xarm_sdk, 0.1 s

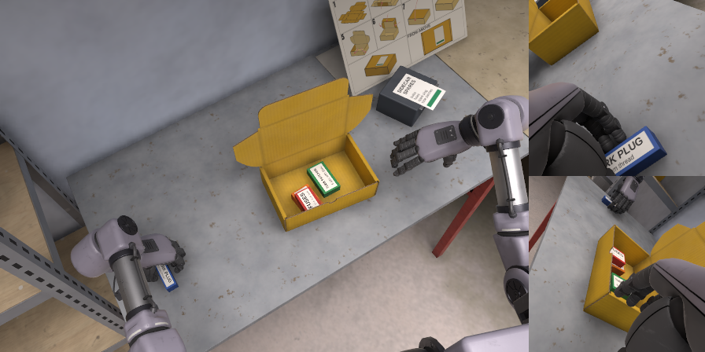R 513 -98 119, 17 8 -98, 8 99 9, 96, tips 15 -13 123, 26 106 124, 5 106 125, -16 106 122, -39 99 105. L 427 529 19, -4 12 -99, -35 93 12, 38, tips 15 -20 125, 23 -73 125, 5 -73 125, -13 -74 121, -34 -75 110. Base. Camera 39 281 1028, 50 -2 -86, -18 -98 -8
right.set_servo_cartesian([513.5, -97.5, 118.8, 174.7, 9.5, 174.6])
right.set_gripper_position(850)
right.move_thumb(14.6, -12.6, 122.8)
right.move_index(25.9, 105.6, 124.3)
right.move_middle(5.0, 105.7, 124.9)
right.move_ring(-16.1, 106.2, 122.1)
right.move_little(-39.0, 98.9, 104.8)
left.set_servo_cartesian([427.2, 528.6, 18.7, 172.9, 0.0, -159.2])
left.set_gripper_position(338)
left.move_thumb(15.0, -19.9, 124.6)
left.move_index(22.8, -73.2, 125.3)
left.move_middle(5.0, -73.0, 125.0)
left.move_ring(-13.2, -73.7, 121.5)
left.move_little(-33.9, -74.8, 109.6)
base.move(0.0, 0.0, 0.0)

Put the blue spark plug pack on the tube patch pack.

right.set_servo_cartesian([513.4, -97.5, 118.7, 174.6, 9.5, 174.6])
right.move_thumb(14.7, -12.9, 123.2)
right.move_index(25.8, 105.6, 124.3)
right.move_middle(5.0, 105.2, 124.8)
right.move_ring(-16.0, 105.7, 122.2)
right.move_little(-39.7, 101.8, 103.1)
left.set_servo_cartesian([427.1, 528.6, 18.8, 172.9, 0.0, -159.2])
left.set_gripper_position(268)
left.move_thumb(15.0, -24.9, 124.6)
left.move_index(22.8, -68.2, 125.3)
left.move_middle(5.0, -69.0, 125.0)
left.move_ring(-13.2, -68.7, 121.5)
left.move_little(-32.9, -70.8, 109.6)
base.move(-0.1, 0.1, 0.0)
